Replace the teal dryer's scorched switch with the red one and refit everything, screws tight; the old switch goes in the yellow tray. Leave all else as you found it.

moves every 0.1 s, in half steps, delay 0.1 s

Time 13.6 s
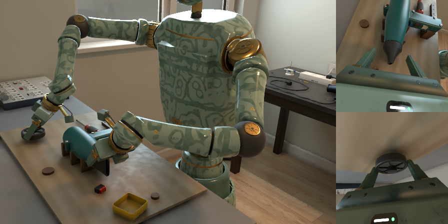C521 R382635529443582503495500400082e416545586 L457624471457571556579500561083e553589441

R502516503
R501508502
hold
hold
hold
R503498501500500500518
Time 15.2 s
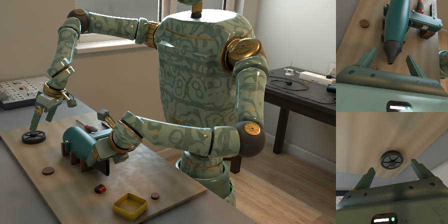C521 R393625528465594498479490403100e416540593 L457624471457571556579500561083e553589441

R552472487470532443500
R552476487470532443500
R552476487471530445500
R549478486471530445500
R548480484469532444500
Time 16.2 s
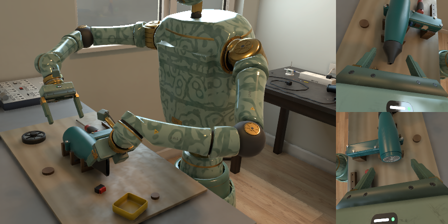C521 R419617520541574447422498437100e414559617 L457624471457571556579500561083e553589441

R513536490496504493500
R506522494
R502508499
hold
hold
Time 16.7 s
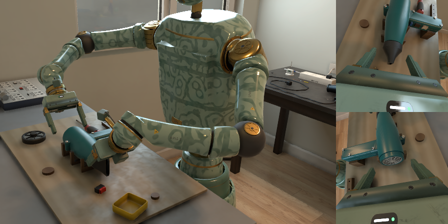C521 R421623518543571444420500440100e415566616 L457624471457571556579500561083e553589441

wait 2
R505508493500500500490 L495508507500500500490
R510518485 L490518515
R514524480 L487524519
R514524480501498502500 L487524517
R510518485 L490518515
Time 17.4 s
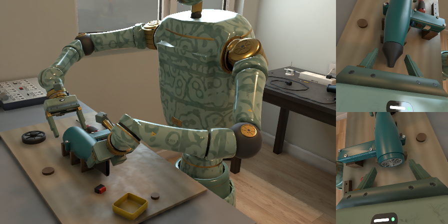C521 R423626515543571444420501440090e415567614 L455627474457571556579500561073e551591443

R508510489 L493512508
hold
L501500502
hold
R501500502500500500460 L501498502500500500460
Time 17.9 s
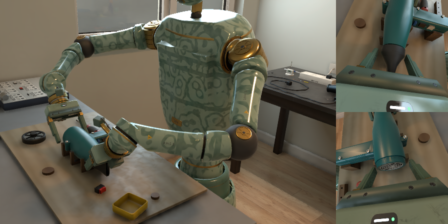C521 R424629512543571444421500439090e415569611 L454630476457571556579500561073e550593444

R501500502500500500460 L501498502500500500460
R500498500500500500460 L500498500500500500460
R500498500500500500490 L500500500500500500490
R500498500500500500490 L500498500500500500490
R501498502500500500490 L501498502500500500490
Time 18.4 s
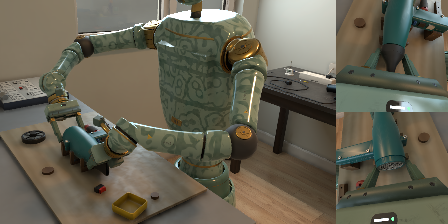C521 R424629513543571444421500439074e415569611 L454630476457571556579500561059e550593444

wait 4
L504500495
R499498503 L508500491
L511500487
R497500506 L513500483
L520500475
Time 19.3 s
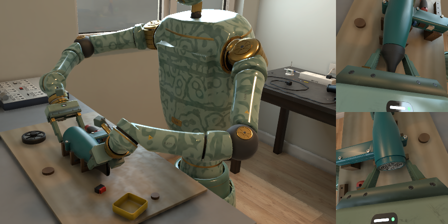C521 R424629512543571444421500439074e415569611 L454630476457570557579500561059e550593444

L526500465
L520498475
L515498482
L510498490
hold
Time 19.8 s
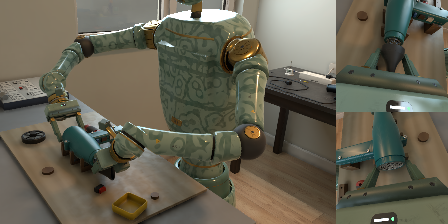C521 R424629513543571444420500440074e415569611 L459630469457571556579500561059e555591442

hold
hold
L500500500
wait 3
R499498503500498500518 L510490497483508498500
R497496504 L518482492466516496500
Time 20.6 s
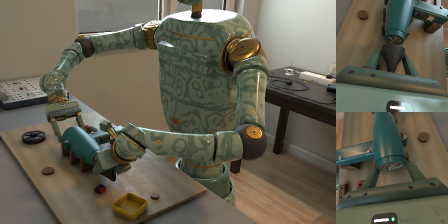C521 R424629513543571444420500440074e415569611 L459630469457571556579500561059e555591442

R490484515 L529478486449526492500
R487472526501498502500 L533480481437532490500
R492462546513500511500 L533484481431534491500
R501460566528500521468e495428535 L531492482430534489500
R519466579543498531500 L530500483430534489500
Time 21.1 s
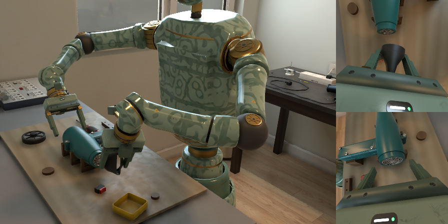C521 R422624519541574447421500439092e415564616 L466626465472593524592519535059e553582438

R533478583552498539500 L526506485430536489500
R540490583557500544500 L524508486430536489500e468496509
R541498580558502545500 L523510487429534487500e467504511
R530514561545502534500 L521512488430534489500
R517528539529500523500 L519516489431534491500
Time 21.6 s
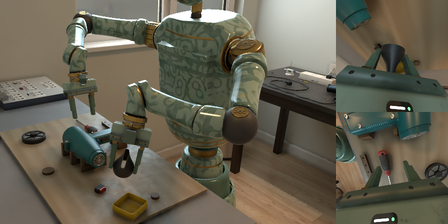C521 R430619540510599487421500439060e414544615 L473627461480593469598518489059e545579439

R508530518515498510500 L515522494441528492500
R504524507 L511526499455522493500
L508530498475512496500
L504530500492504498500
R503500501 L502524499
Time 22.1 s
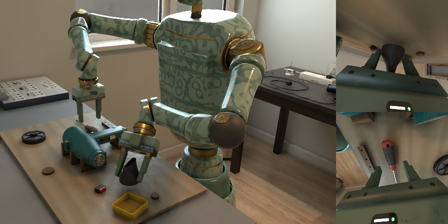C521 R432625545500600500421500439060e414543609 L477634459473571435593501462059e541584442

L501516502
hold
L501502502
hold
hold
R500510500 L501502502500500500519
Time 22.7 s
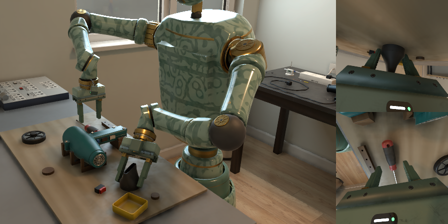C521 R432625545500600500421500439060e414543609 L477637459473571435592500462059e541586443

R500524500500502500500 L501498502
R503538501 L505474509
R503544501 L506444519502500499500
R503540501 L502416531507504496500e473450488
R502532499498502501500 L492396539514508492500e452396481
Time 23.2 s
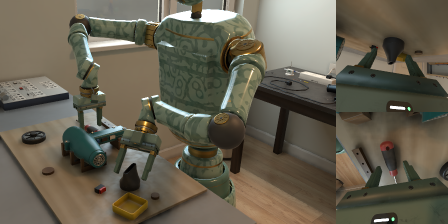C521 R433634545500600500421500439060e414547608 L478630462473572436592500461078e540584443

R503524501 L483390544523512487500e453378485
R501514502500500500460 L475392549531516482500
R501506502500500500460 L468394553538520478500
R500496500500500500460 L465394556539522476500
R502474499500500500490 L468396566539526476500
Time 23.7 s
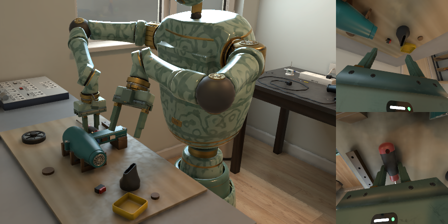C521 R433639545500600500420500440032e413551606 L471601474477589460585498448078e530559440

R503446498496500497490 L475398574536528475500e461440524
R511416491481500487490 L484404582533528477500
R520396482466500473500 L490410588528528477500
R527396475454498464500 L497428580521526481500
R531400469446498457500 L500446564517520486500
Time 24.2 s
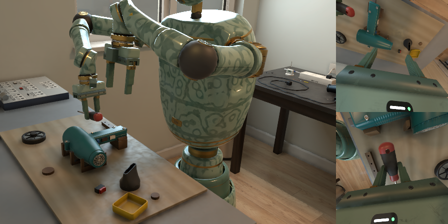C521 R436619542513598483420500440032e414546617 L466576495493599492569499427078e519541448

R532408468442498455500 L501464543513514490500
R532414468439498454500 L500474532508510493477
R532424471439500454500 L491488533
R528432473442500455500 L479498540
R525444472440500456500 L465502552
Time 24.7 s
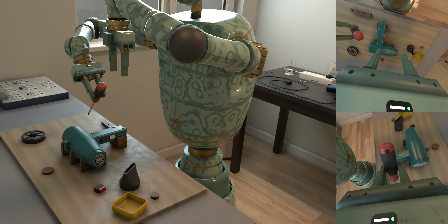C521 R444597534548563439421500439032e420554638 L465568506500600500561500421055e513534455

R524456473441500457500e512550516 L457502566e449506561
R518470479451500461500e508548507 L452502573
R512482484459502468500 L453502572
R510490490471502477500 L461500561
R508494493482500485500 L470500549
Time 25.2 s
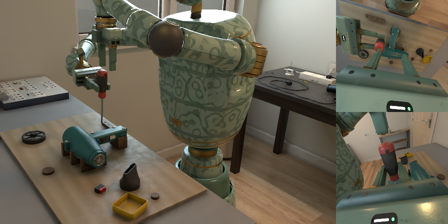C521 R449588528560513421421500439032e423566642 L453569524501600500561499421055e500534471

R504496495492500493500 L480500534
L487500521
R503500501 L492500511
hold
hold
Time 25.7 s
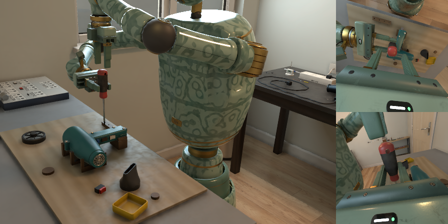C521 R450588528561506421421500439032e424570641 L448569531500600500561500421055e496533480

hold
hold
L502514499500500500491
L501530497
L500546496
L500554496
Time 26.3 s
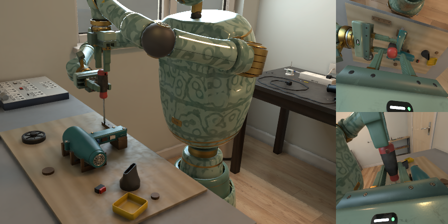C521 R450588528561506421421500439032e424570641 L448574531500600500561500421046e495536479

L501550497
L502542499
L502528499
L502518499
hold
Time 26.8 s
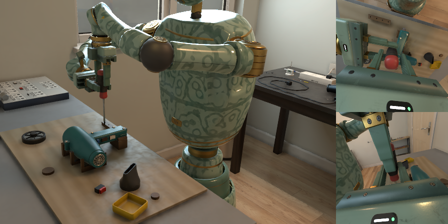C521 R450588528561506421421500439032e424570641 L448585530500600500561500421046e495545476

L500502500
hold
L501498502502500499460
L503498501502500499460
L502498499500500500460
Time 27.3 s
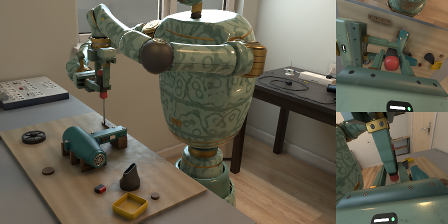C521 R450588528561506421421500439032e424570641 L448586530500600501561501421029e495546476

hold
hold
hold
R499498503500500500524
hold
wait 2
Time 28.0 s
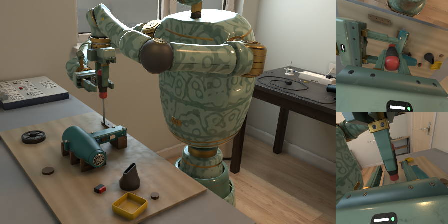C521 R449588528561506421421500439056e424570641 L448586530500600501561500421029e495546476

R495500507
R484498521
R471506530503500501500
R457522533508500507500
R450542521514500513500 L504498500500512500500
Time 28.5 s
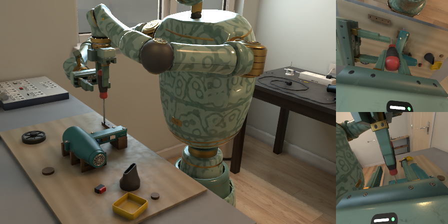C521 R445589533561508421421500439056e425569644 L448586530500600500561500421029e495546476

R451558502520500514500 L512494498500534500500
R458568487523500517500 L520490495499558498500e504518491
R462572478524500518500 L528488493499578498500e505516488
R467566477521500518500 L535486492500590500500e510502481
R475554480518500515500 L535488489500594500500e514490476
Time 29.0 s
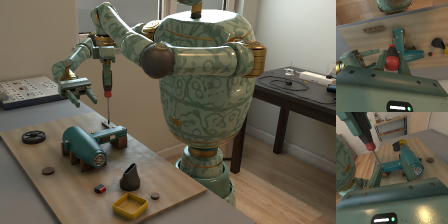C521 R432606531558531425421500439056e423569640 L453584529500600500516500401029e495549474

R482538485514502513500 L535490489499594498500e514490476
R488526491509502508500 L534494488499594498500e514494476
R493514495506500506500 L532496487500596500500e516494475
R499504498 L532498484502596499500e518496474
R502500499 L531500485499586498500e517498477
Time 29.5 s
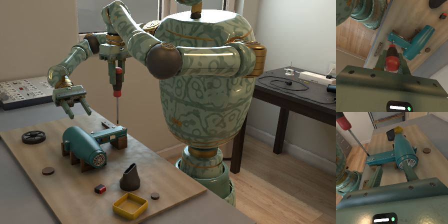C521 R428614528555542428421499439056e420570633 L462582525500600500433500426029e499547467

L525502488499570498500e513502481
L517502490499554498500e510504485
L512500493500538500500e509496488
L507498496500522500500e506492494
hold
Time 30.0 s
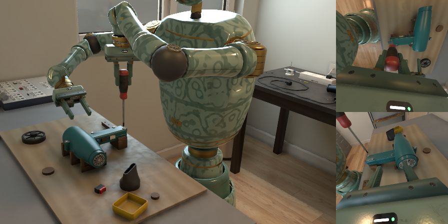C521 R428614528555543428421499439056e420569633 L467582522500600500405500470029e503547463

hold
hold
hold
L503498501
hold
hold
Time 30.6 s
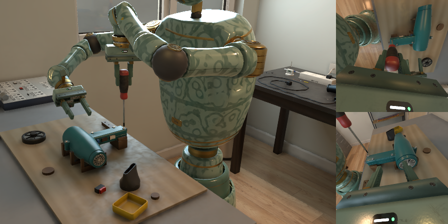C521 R429614528555543428421499439056e420569633 L467582522500600500404500472029e503547462

L498504508500502500500
L496510514
L499516510
L499516503
hold
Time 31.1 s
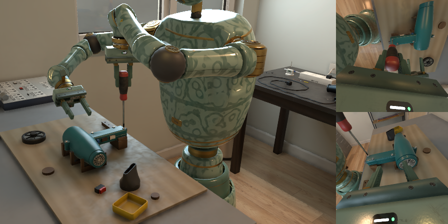C521 R428614528555543428421499439056e420569633 L467585524500600500404500472029e502549464

hold
hold
L500508500500454500500
L500510500500406500500
L500508500500388500500
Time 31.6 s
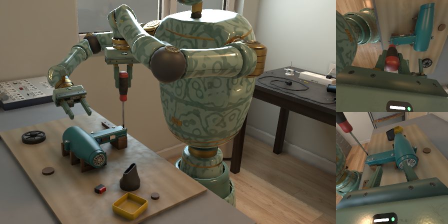C521 R429614528555543428421499439056e420569633 L467585524500600500408500460029e502548463

L500506500500386500500
L500506500502384499500
L500506500502386499500e509456504
L500506500502386499500
L500506500502386499500
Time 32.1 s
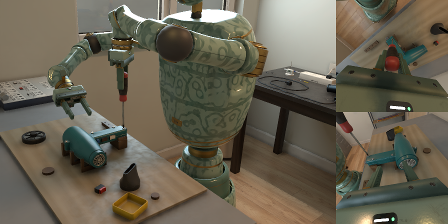C521 R429614528555543428421499439056e420570633 L466585524500600500489500401029e506533463

L503506501502386499500
L503506501503386501500
L501506502503386501500
L501504502502386499500
L502504503503386501500
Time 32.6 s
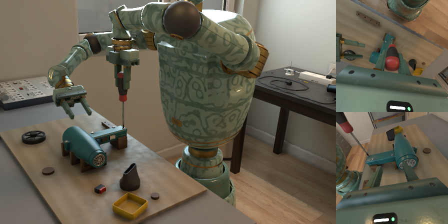C521 R429614528555543428421499439056e420570633 L466585523500600499582500442029e510519466

L502504503503388501500
L502504503504412503500
L499504503503442501500e511474515
L499504503503470501500
hold
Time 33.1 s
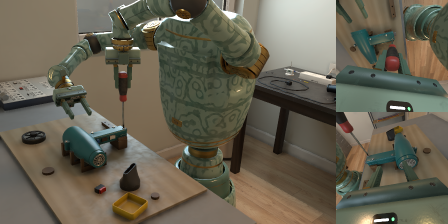C521 R429614528555543428421499439056e420570633 L466585523501600499597499523029e513508473

hold
hold
L500506504504450503500
L500506504504400503500
L498506505504382503500e509476520
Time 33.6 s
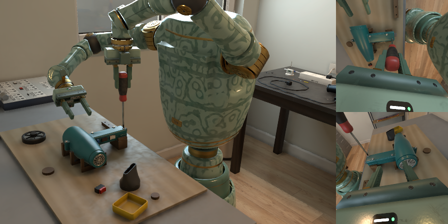C521 R429614528555543428421499439056e420570633 L467585523501600499591499541029e514506475

L497506504504382503500e502496503
L499506503504380503500e500502496
L499506503503380505500e501504493
L500506504503380505500e501504493
L499506503502380503500e501504493
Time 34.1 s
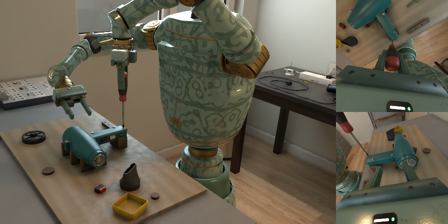C521 R429614528555543428421499439056e420569633 L467585523501600499504501600029e515502478

L497506504504378503500e499504494
L497506504504380503500e501504493
L497506504503380505500e503494505
L497506504503380505500e507488512
L497506504502380503500
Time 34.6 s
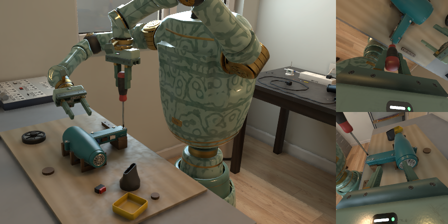C521 R429614528555543428421499439056e420569633 L467585523502600499412502548029e515501479

L497506504502386503500
L497506504502418503500
L499504503502454503500
L499492503504480503500
L499482503
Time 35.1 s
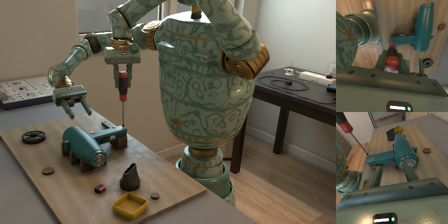C521 R429614528555543428421499439056e420570633 L467585524501600499406501467029e518495488

L499482503502498503500
hold
hold
hold
hold
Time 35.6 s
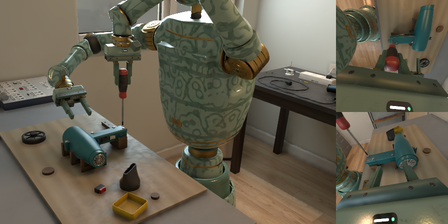C521 R429614528555543428421499439056e420570633 L466583524500600500407500464029e520494487

hold
L502500499499546498500
L503502496499594498500
L503502496500610500500
L502500499500610500500
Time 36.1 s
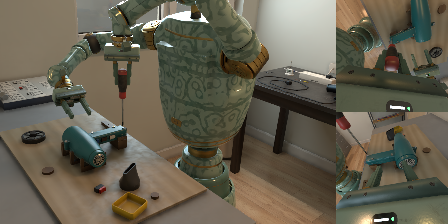C521 R428614528555543428421499439056e420570633 L466583523500600500400500508029e518498482

L502498499499610498500
L502500499499610498500
L502500499500612500500
L502500499500612500500
L502500499500612500500
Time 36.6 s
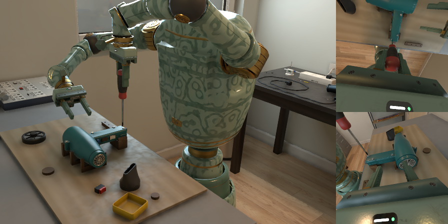C521 R428614528555543428421499439056e420570633 L467583523500600500457500590029e513511470

L500500500499610498500
L500500500499610498500
L501500502500612500500
L503500501500610500500
L502500499498612501500
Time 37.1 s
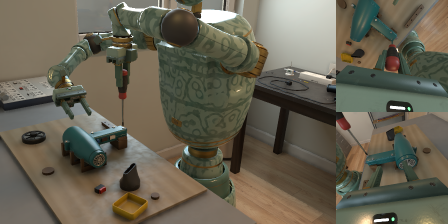C521 R428614528555543428421499439056e420570633 L466583523500600501557499582028e508525464

L500500500498612501500
L499500503499612498500e483556498
L501500502499610498500
L501500502500610500500
L501500502500612500500e487554505
